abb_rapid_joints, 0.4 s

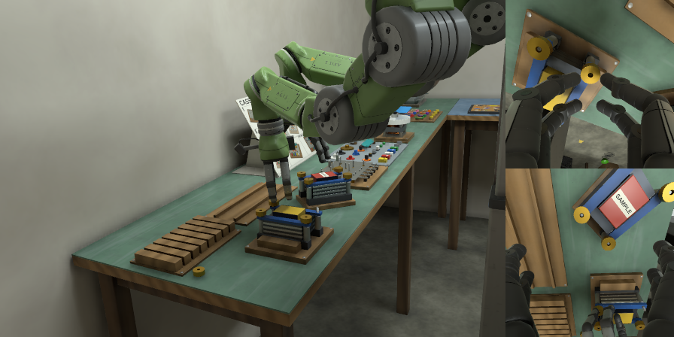R joints 0 -39 79 64 132 131 -48, 417 -198 150, 0 0 -100, -100 0 0, 126, tips 18 -80 143, 18 80 143, -18 80 143, -18 -80 143. L joints -34 -19 59 60 51 -129 -161, 382 -28 104, -8 -4 -100, 46 -89 0, 21, tips 19 19 146, 18 -18 146, -18 -17 146, -18 17 146. Torso joints 813. Base. Camera -89 858 464, 50 -82 -28, -86 -50 -7
T_ROB_R: MoveAbsJ [-0.1,-38.6,79.0,63.7,132.0,131.3,-48.0], vmax, fine, tool0;
T_ROB_R: g_MoveTo 126.1;
T_ROB_R: Set_thumb [18.5,-79.9,143.4];
T_ROB_R: Set_index [18.4,79.9,143.4];
T_ROB_R: Set_middle [-18.4,80.0,143.1];
T_ROB_R: Set_ring [-18.4,-80.0,143.3];
T_ROB_L: MoveAbsJ [-33.9,-19.3,59.4,60.2,51.1,-129.3,-161.3], vmax, fine, tool0;
T_ROB_L: g_MoveTo 21.5;
T_ROB_L: Set_thumb [18.7,19.2,146.1];
T_ROB_L: Set_index [18.4,-18.2,146.1];
T_ROB_L: Set_middle [-18.4,-16.8,145.8];
T_ROB_L: Set_ring [-18.4,16.6,145.7];
Set_torso [812.9];
Set_base [0.0,0.0,0.0];

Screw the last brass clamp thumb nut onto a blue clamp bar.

T_ROB_R: MoveAbsJ [-0.1,-38.8,79.0,63.8,132.0,131.3,-48.0], vmax, fine, tool0;
T_ROB_R: Set_thumb [18.5,-79.8,143.5];
T_ROB_R: Set_index [18.4,79.9,143.6];
T_ROB_R: Set_middle [-18.4,79.4,143.5];
T_ROB_R: Set_ring [-18.4,-79.5,143.9];
T_ROB_L: MoveAbsJ [-27.0,-27.1,66.3,62.2,49.8,-127.7,-137.9], vmax, fine, tool0;
T_ROB_L: g_MoveTo 26.6;
T_ROB_L: Set_thumb [18.7,21.3,147.1];
T_ROB_L: Set_index [18.4,-21.2,146.5];
T_ROB_L: Set_middle [-18.4,-21.3,146.5];
T_ROB_L: Set_ring [-18.4,20.8,146.4];
Set_base [-0.1,0.1,0.0];
